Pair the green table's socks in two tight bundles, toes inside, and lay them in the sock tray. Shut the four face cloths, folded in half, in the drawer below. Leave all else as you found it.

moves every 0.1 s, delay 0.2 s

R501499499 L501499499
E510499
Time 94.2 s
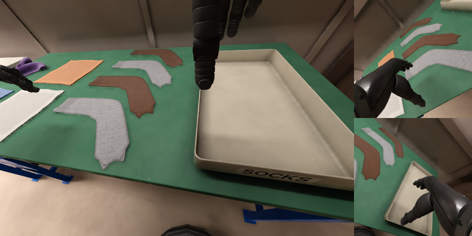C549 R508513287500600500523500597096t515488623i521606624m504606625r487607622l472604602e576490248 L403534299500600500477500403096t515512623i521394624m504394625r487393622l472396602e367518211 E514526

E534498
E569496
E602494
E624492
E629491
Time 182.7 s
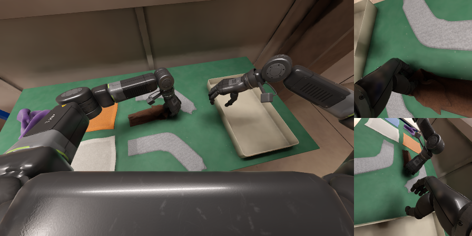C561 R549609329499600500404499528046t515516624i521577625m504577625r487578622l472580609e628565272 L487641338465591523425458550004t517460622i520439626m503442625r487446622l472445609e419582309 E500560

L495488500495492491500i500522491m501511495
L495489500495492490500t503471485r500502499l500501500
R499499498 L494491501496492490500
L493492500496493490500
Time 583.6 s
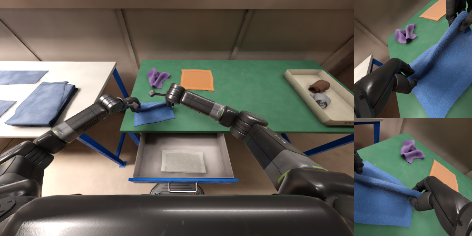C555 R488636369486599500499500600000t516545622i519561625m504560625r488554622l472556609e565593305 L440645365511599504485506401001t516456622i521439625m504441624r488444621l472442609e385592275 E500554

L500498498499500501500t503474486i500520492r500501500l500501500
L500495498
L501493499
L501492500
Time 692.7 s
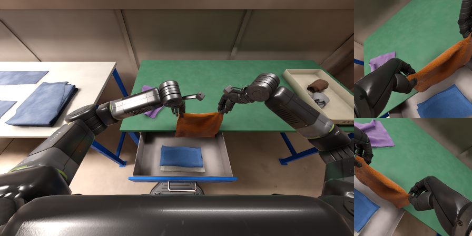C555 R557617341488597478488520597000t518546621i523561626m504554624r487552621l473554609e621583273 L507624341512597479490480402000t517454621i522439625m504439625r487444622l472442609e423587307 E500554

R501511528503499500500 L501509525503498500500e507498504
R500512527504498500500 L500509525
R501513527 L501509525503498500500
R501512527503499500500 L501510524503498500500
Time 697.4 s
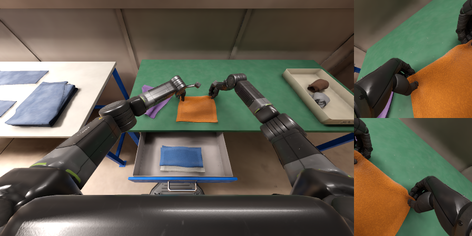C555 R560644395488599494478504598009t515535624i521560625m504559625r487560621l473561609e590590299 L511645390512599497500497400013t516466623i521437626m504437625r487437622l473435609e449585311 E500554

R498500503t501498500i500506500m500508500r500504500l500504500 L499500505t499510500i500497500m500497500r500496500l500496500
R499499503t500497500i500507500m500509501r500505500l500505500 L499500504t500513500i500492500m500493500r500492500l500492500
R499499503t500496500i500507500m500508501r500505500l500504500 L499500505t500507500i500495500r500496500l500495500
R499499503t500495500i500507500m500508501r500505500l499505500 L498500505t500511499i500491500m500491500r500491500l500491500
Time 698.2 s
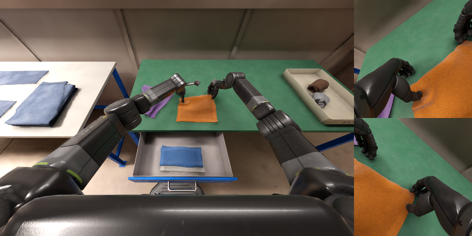C555 R559644398488599494478504598038t515523625i521575625m505575625r487572621l472574609e587589301 L511645395512599496500496400056t515493624i521421626m504421626r487421622l473418609e455583311 E500554

Ri499500500 Lt499501500m500497500
Rt501505499m500502501r500499500l500499500 Lt499499501
Rt501510498i500496500m500500501 Lt499498501
Rt501514498i500494500m500498500l500499500 Lt499497501m500498500
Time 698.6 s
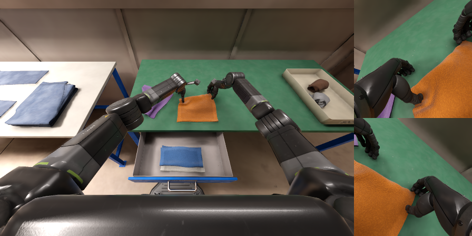C555 R559644398488599494478503598044t515520625i521579625m504578624r487574621l473577609e586588302 L511645396512599497500497400068t515498623i521415626m504416625r487415622l472412609e456582311 E500554

Rt501511498i500494500m500498500 Lt499496501
Rt499490501i500498500m500497500r500501500l500501500 Lt499495500
Rm500497501 Lt499495500
Lt499495500
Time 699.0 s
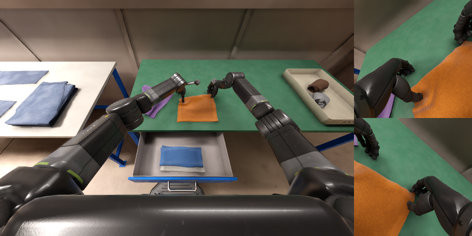C555 R559644398488599494478503598027t516533623i521574625m504576624r487574621l473576609e586588302 L511645396512599497500497400067t515496624i521415626m504414625r487415622l472412609e456582311 E500554

Rm500499501
R499499499t500496501i501504501m500503501r500503500l500503500 L499498500t500498500r500501500l500501500
R499495499t500491501i501511501m500511501r500509500l500508500 L499494499t501495500i500502500m500501500r500505500l500505500
R499489498t500491500i501513500m500514500r500510500 L499489499t501490500i500505500m500503500e494494503
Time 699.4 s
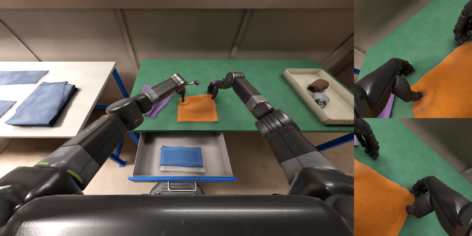C555 R559644398488599494478503598039t515520624i521574625m504573625r487574621l473577609e586588302 L511645396512599496500496400063t515493624i521415626m504414625r487415622l472412609e456582311 E500554

R499483497i500510499m500513500 L499483497t501486500i500507500m500505500r500504500l500504500e488490505
R499479494i500502500m500506500l500503500 L498480495t500503500i500499500m500501500r500497500l500496500e485486506
R498479491i499498500m500499500 L498479491l500496500e483487506
R499481487m500497500 L498482487l500497500e482491504
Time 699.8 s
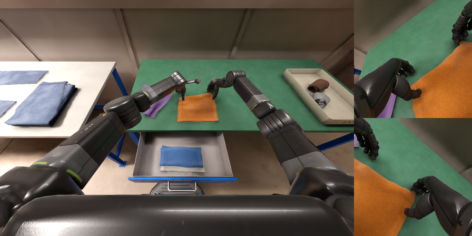C555 R559642398488599494478504598061t514510624i522587625m504586625r487584621l473585609e587588301 L511642395512599497500497400050t516484624i521420626m504416625r487419622l473418609e454580312 E500554

R498484483m500497500 L498484482l500499500
R498486480 L498486480t500501500r500499500
R497489481500500500500 L498489481
R498493485 L498493485
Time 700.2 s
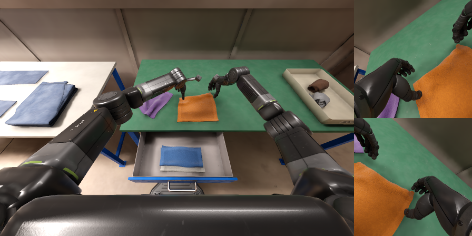C555 R559635394488599494478504598060t514510624i521585625m504585626r487585621l473587609e593587298 L511635391512599497500497400059t515491624i521416626m504416625r487416622l472413609e446577314 E500554

R499496491 L498497491
hold
hold
R499499499t501499500 Li500499500m500499500
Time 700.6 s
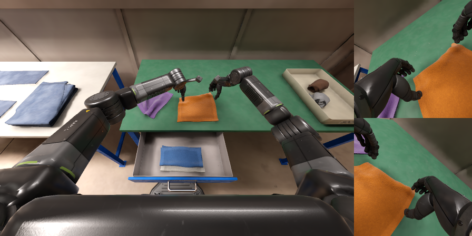C555 R559632388488599494478503598060t514510624i521585625m504585626r487585621l473587609e598589295 L510632386512599497500497400060t515491624i521416626m504416625r487415622l472413609e441577314 E500554

R499499496502501500500m500501500r500501500l500501500 L499498496502501500500t500501500r500499500l500499500
R499499491504501499500 L499498493504501500500i500499500
R500500486507502499500t500499500 L498500489507502501500
R499500484509503500500 L497501487509503501500
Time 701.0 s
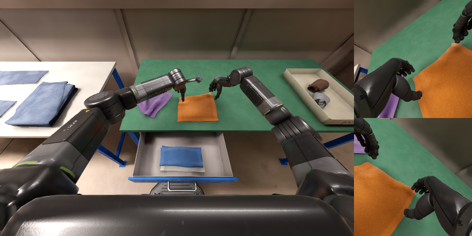C555 R558632388488599494479503598061t515509624i521585625m504585626r487585621l473587609e598589294 L510632385512599497500497400061t515491624i521416626m504415625r487415622l472412609e440577314 E500554

R500502483510504500500 L497503487510503501500
R500503485511503500500 L497504488510503501500
R499506487510503499500 L498505490510503501500
R499507488510503499500 L498506490510503502500e491506496
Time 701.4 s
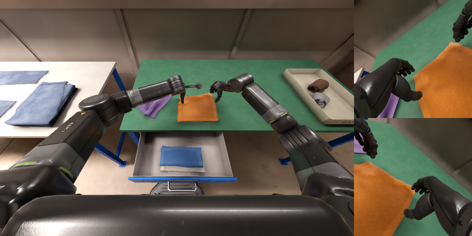C555 R559633383489599506482493598062t515508624i521585625m504585626r487586621l473588609e604592287 L509633382511599508497508400061t515492624i521415626m504415625r487414622l472412609e435580312 E500554

R499507490510503500500 L498507492510503502500
R499508491510503500500 L498508494510502501500
R499510494509503500500 L499510495509502501500
R499512496508502499500 L499512496507502501500
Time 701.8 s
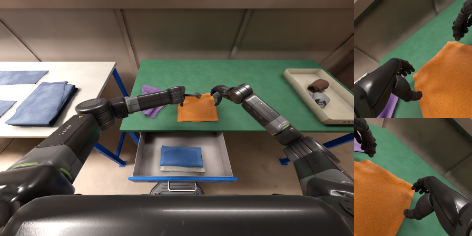C555 R559635380490598519486479597062t515508624i521585625m504586626r487586621l473588609e607597279 L509635379509597520493521403062t515492624i521415626m504415625r487414622l472412609e431582311 E500554

R499512498i500501500 L499512498
R499512498 L498512499
R499507499 L499507500501500500500
R499503499500501500500
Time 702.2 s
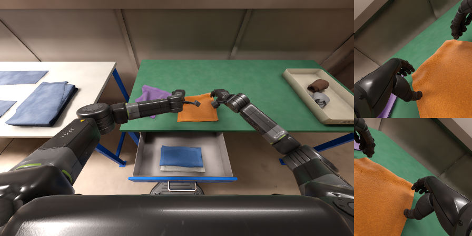C555 R559640379491595529489470595062t515508624i521585625m504586626r487586621l473588609e607602274 L509640378509595529490530405062t515492624i521415626m504415625r487414622l472412609e430587309 E500554

hold
hold
hold
hold
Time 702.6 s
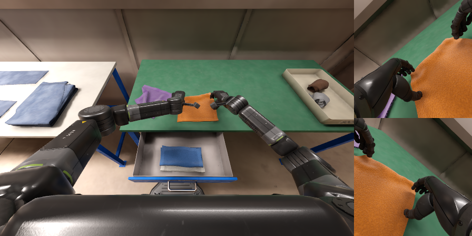C555 R559642379491595530489470595062t515509624i521586625m504586626r487586621l473588609e606603274 L509642379509595530490531405062t515492624i521415626m504415625r487414622l472412609e430588308 E500554

hold
L499500499
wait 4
L499501500
Rt501499501
hold
hold
Rt501498500
hold
R499500497 L499500497
R499500494 L499500494
R499500488 L499501488
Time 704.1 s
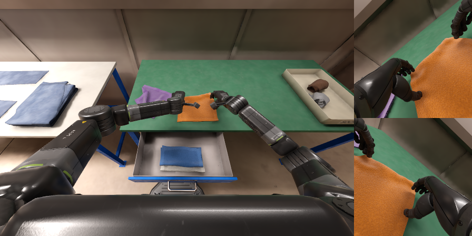C555 R559642379492595529489470595062t515509625i521586625m504586626r487586621l473588609e606603274 L509642379509595529490530405061t515492624i521415626m504415625r487414622l472412609e431588309 E500554

R499501483t500497499 L500502483
R499502479 L499503479
R499503478 L499504478t500504500
R499504478 L499505478t500505500
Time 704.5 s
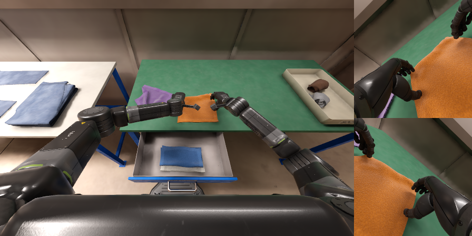C555 R559642375492595529489470595061t516510625i521586625m504586626r487586621l473588609e608603271 L509642375509595530490530405059t515489624i521415626m504415625r487414622l472412609e429589307 E500554

R498504478t500496500 L499505478t500507500
R498505479t500494500 L499506478t500509500
R499505478 L499506478t500510500
R499506478t499492501 L499507477t500511500
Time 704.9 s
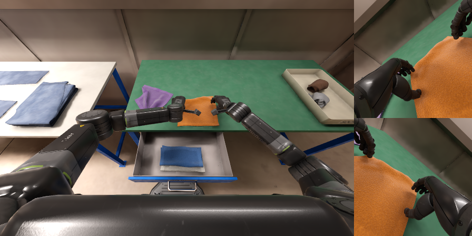C555 R559642368492595530489469595059t515511624i521586625m504586626r487586621l473588609e610604266 L509643368509595530490531405056t515486624i521415626m504415625r487414622l472412609e427591306 E500554

R499506477 L499507477t500513500
R499507477t499489501 L499508477t500514500
R499507477t500487500 L498508477t500515500
R499508479t500485500 L498509479t501517500
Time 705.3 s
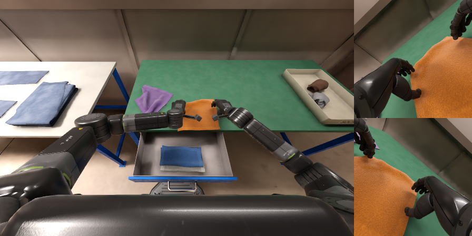C555 R558643361491595530489469595056t515514624i521586625m504586626r487586621l473588609e613604260 L509643361509595530490531405055t515486624i521415626m504415625r487414622l472412609e425594304 E500554

R500508483t500484499 L498509483t501518500
R500508488t500483499 L499509488t501519500
Rt500482499 Lt500520499
Rt500481499
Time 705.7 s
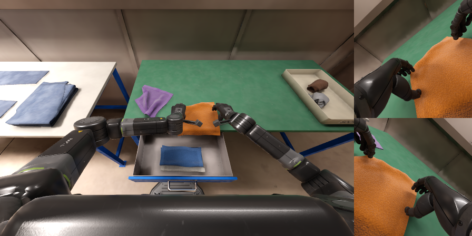C555 R558643354492595530489469594056t515514625i521586625m504586626r487586621l473588609e615604255 L509643354509595530490531405056t515486624i521415626m504415625r487414622l472412609e424596303 E500554

Rt500481499 Lt501520498
Rt500481499 Lt501520498
Rt500481498 Lt501520498
Lt501520498
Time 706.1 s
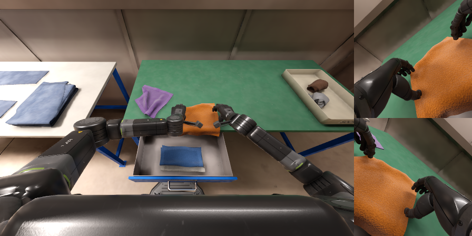C555 R558642353491595530489469595060t515511624i521586625m504586626r487586621l473588609e616604254 L509643353509595530490531405058t515489624i521415626m504415625r487414622l472412609e424596302 E500554

hold
hold
Rt499486498 Lt501517498
Rt499487498 Lt501515498
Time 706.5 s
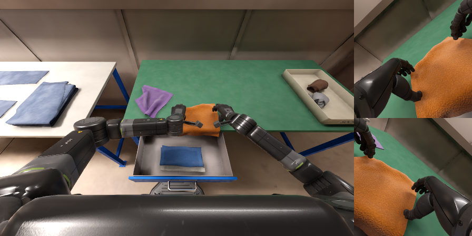C555 R558642353491595530489469595063t516507624i521586625m504586626r487586621l473588609e616603255 L509642353509595530490530405062t515492624i521415626m504415625r487414622l472412609e424596303 E500554

Rt499488498 Lt501514498
Rt500490499 Lt501513498
Lt501512499i500501500m500502500r500501500l500501500
R500508499499500500500t500499502i500497500m500498500r500494500l500494500 L498509498499500500500t500503501i500503500m500503500r500503500l500503500
R500509500498500500500i500501500m500501500r500501500l500501500 L498509499497499500500t500501502m500502500
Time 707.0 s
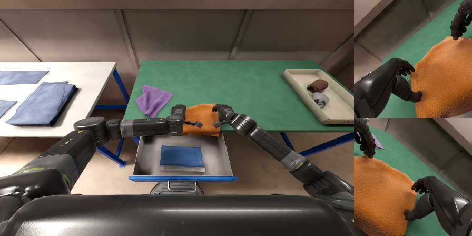C555 R558642352492595529489470595063t515507623i521586625m504586626r487586621l473588609e616603255 L509643353509595529490530405061t515492623i521415626m504415625r487414622l472412609e424596302 E500554

R500509501495500500500t500498501l500501500 L498510501495498500500t500500501
R500510503493500500500l500504500 L498510503494497499500t500503501i500501500m500501500r500503500l500503500
R500510504492500501500t500494500 L497510503493497499500t500502501i500500499r501500500l500502500
R499510504492500501500 L497510503493497499500t500503501i500499500r500499500l500499500
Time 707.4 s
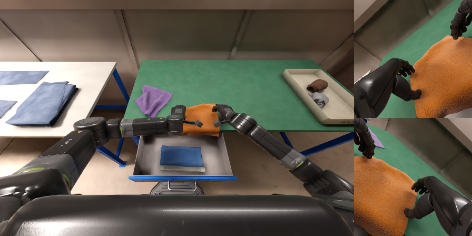C555 R558643353491596526489473596059t515511624i521586625m504586626r487585621l473588609e616603256 L509643352509596526491526404054t515486624i521418626m504417625r487417622l472415609e424596303 E500554

R499510504492500501500t499494501 L497510503492498500500t500504501i500499500
R499510503492500500500t499493501 L497510503492498500500m500499500
R499510503492500500500 L497510503492497500500t500505500e503498502
R499510502492500500500 L497510502493497499500t500506500e503498502
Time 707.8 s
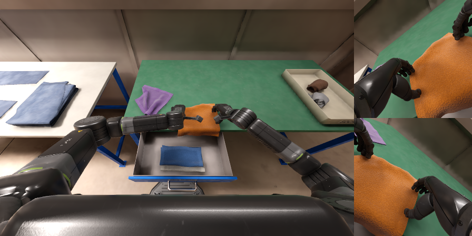C555 R558644353490598516489483598062t515510624i521586625m504586626r487587621l473589609e615601261 L508644352510598516494516402053t515486624i521417625m504418625r487417622l472415609e424595304 E500554

R500510501493500500500t500494500 L498510502494498499500
R500509500495500501500 L498509501495498500500t500506500
R499508499497499500500t500495499 L498508500497499500500
Rt500498500i500499500m500499500r500497500l500498500 L498508499t500506501
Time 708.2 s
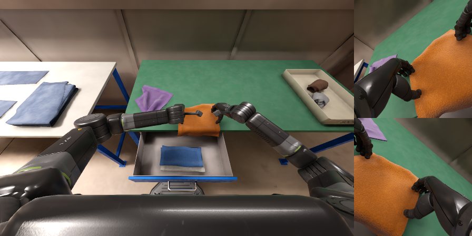C555 R558645354490599505489494599064t515508625i521586625m504586626r487587621l473589609e614600265 L508645353511599506497506400054t515487624i521418625m504418625r487417622l472415609e425594305 E500554

R499507498500500500500t500504500i500496500m500498500r500494500l500493500
Rt500508500i500495500m500496500r500494500
Rt500506500m500497500l499496500 Lt501506500
Rt500504500m500497500r500496500l499497500 Lm499499501
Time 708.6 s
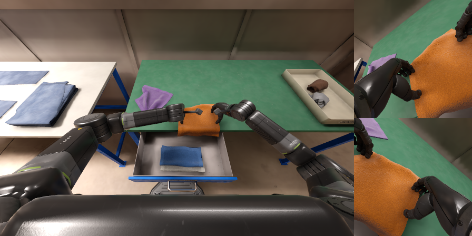C555 R558645354489599502489497599063t515508625i521585625m504586625r487584621l473585610e614600266 L508645353511599504498504400054t515488625i521419625m504418625r487417622l472415609e425593305 E500554

Ri500499500m500497500r500496500l500497500
Rt500502500
R500505500l500498500 L498506498
R500504500r500499500 L498505498m500498501
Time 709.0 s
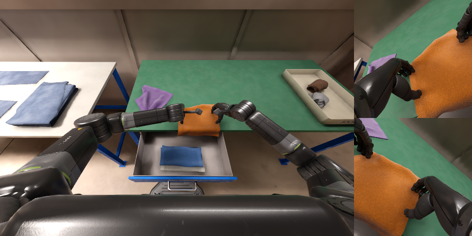C555 R558645354489599502489497599058t515509624i521581625m504583625r487578621l472580609e614600266 L508645353511599504498504400055t515488624i521418625m504418625r487417622l472415609e425593305 E500554

Li500498500
R500503500r500499500 L498504499t500506500
hold
Rt500502500
hold
R500502499
